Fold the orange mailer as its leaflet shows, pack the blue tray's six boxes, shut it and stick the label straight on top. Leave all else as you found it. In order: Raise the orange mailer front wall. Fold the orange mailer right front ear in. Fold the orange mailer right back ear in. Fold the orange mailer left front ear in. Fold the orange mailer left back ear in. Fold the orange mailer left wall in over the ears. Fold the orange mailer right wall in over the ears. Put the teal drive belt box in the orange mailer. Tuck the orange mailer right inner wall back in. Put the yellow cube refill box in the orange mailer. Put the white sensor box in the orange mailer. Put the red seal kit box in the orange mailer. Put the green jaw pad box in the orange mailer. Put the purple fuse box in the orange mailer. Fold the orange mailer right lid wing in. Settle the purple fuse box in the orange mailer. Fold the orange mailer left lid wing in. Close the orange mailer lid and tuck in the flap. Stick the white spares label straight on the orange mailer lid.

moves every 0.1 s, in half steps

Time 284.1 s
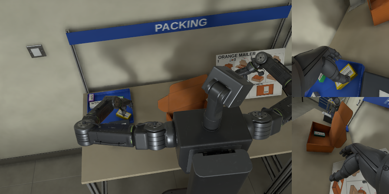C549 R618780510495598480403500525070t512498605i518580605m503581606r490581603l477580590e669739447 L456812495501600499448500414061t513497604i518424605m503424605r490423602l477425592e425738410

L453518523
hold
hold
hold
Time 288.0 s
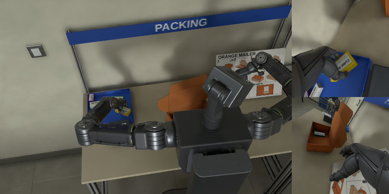C549 R618780510495598479403500525070t512498605i518580605m503581606r490581603l477580590e669739447 L452813497500600500454500411039t513485604i518434605m503433605r489433602l476434591e425739410

hold
hold
L525452476500518500500
L553414448500538500500
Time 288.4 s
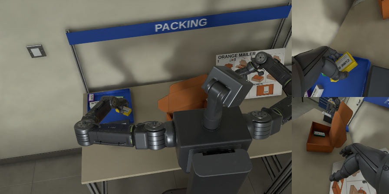C549 R618780511495598479403500525070t512498605i518580605m503581606r490581603l477580590e669739447 L454809495500600500449500414039t513485604i518434605m503433605r489433602l476434591e425739410

L582412415500550500500
L599446391500554500500
L602478373497556499500t499485497m500503500r501503499l501502500
L597494365497556499500
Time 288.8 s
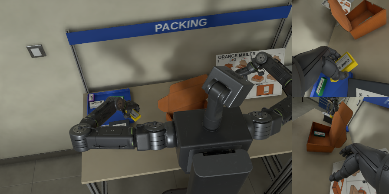C549 R618780510495598479403500525070t512498605i518580605m503581606r490581603l477580590e669739447 L470800476499600501424500435039t513485604i518434605m503433605r490434602l477434591e423732400

L602498369497556499500
L613500388499554498500
L633500438499544498500
L649500489499532498500e512558604
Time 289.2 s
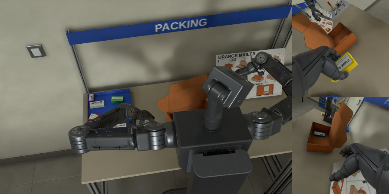C549 R618780510495598480403500525070t512498605i518580605m503581606r490581603l477580590e669739447 L491800460499600501408500460039t513485604i518434605m503433605r490434602l477435591e423731397

L661500529497518499500
L661498542
L664498543
L664496543
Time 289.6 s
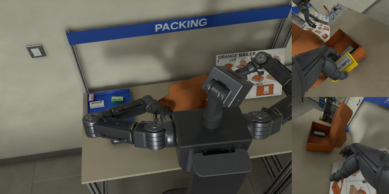C549 R618780511495598479403500525070t512498605i518580605m503581606r490581603l477580590e669739447 L519800467499600499406499465039t513485604i518434605m503433605r490434602l477435591e430745424

L666496542
L664496543e621556636
L664498543502500496500e633544621
L660502543
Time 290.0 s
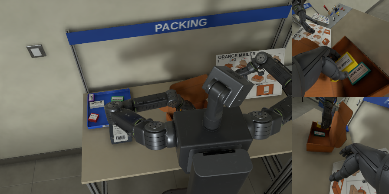C549 R618780511495598479403500525070t512498605i518580605m503581606r490581603l477580590e669739447 L548800475499600499406499466039t513485604i518434605m503433605r490434602l477435591e451756449

L649524541
L629554534
L586600520
L540628509
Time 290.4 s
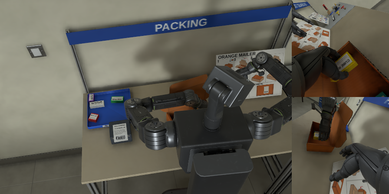C549 R619780511495598479403500525070t512498605i518580605m503581606r490581603l477580590e669739447 L569812481500600499406499466039t513485604i518434605m503433605r490434602l477435591e473763459

L506616499
L496576498
L495536496
hold
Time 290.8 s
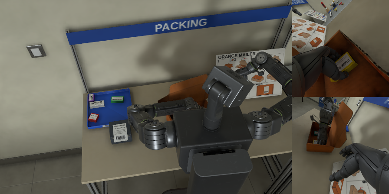C549 R618780510495598479403500525070t512498605i518580605m503581606r490581603l477580590e669739447 L569824481500600500406500466039t513485604i518434605m503433605r490434602l477435591e476771455

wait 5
L499500498
hold
Lt499488498i500507500r500501500l500501500
Lt499496500i500502500m500501500
Lt500501500i500499500m500499500r500499500l500499500
Lt500501500i500499500m500498500r500499500l500498500
Lt500501500i500498500m500498500r500498500l500498500
L497498499t500501500m500498500r500498500l500498500
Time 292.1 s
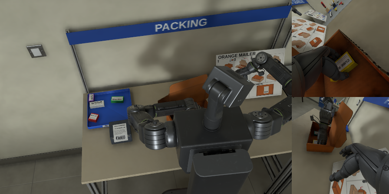C549 R618780511495598479403500525070t512498605i518580605m503581606r490581603l477580590e669739447 L569825481500600500406500465044t513488605i518431605m503431605r490431602l477432591e476771455

Lt500502500i500497500m500498500r500497500l500497500
Lt500503500l500497500
Lt500504500r500498500l500497500
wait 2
Lt499501500l500499500
L498488497
L499442498e495470519
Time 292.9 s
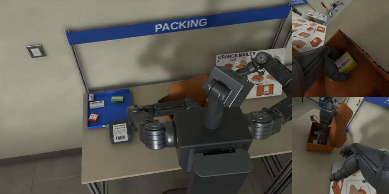C549 R618780511495598479403500525070t512498605i518580605m503581606r490581603l477580590e669739447 L569824481500600500406500465050t513492605i518429605m503430605r490429602l477428591e475771455

L493390495
L462374487
L422392474
L380434461
